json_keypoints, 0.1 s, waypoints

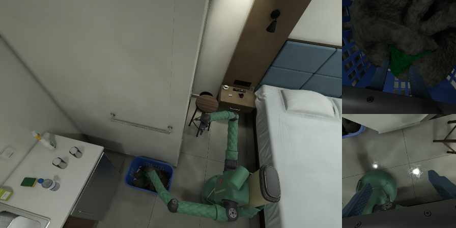R 488 -417 893, 0 0 -100, 0 -100 0, 110. L 989 -4 247, 18 -4 -98, 22 97 0, 39. Camera 647 527 2362, 11 -58 -81, -97 -24 4
{"right": {"points": [487.7, -417.0, 1012.6, 487.5, -351.8, 892.7, 487.5, -481.8, 892.5]}, "left": {"points": [967.3, 0.4, 364.9, 995.5, 24.4, 247.0, 982.4, -33.1, 246.9]}}

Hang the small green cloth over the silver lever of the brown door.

{"right": {"points": [487.4, -416.8, 1013.1, 487.3, -351.7, 893.1, 487.4, -481.7, 893.1]}, "left": {"points": [985.4, -2.4, 322.6, 1012.0, 20.9, 204.2, 998.8, -36.6, 204.6]}}
